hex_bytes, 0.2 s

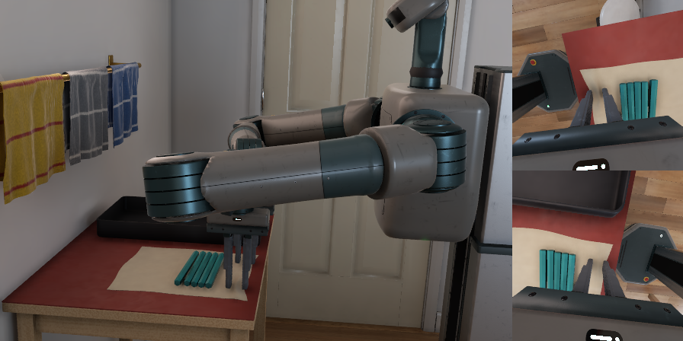R -8 526 1312, 0 100 0, 99 0 -11, 24. L -24 526 1168, 0 100 0, -99 0 11, 24. Base. Camera 539, 1 23 97, 100 -3 0

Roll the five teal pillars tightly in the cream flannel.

7FF7E5806800800800D9E80581780D800800800D77800800800
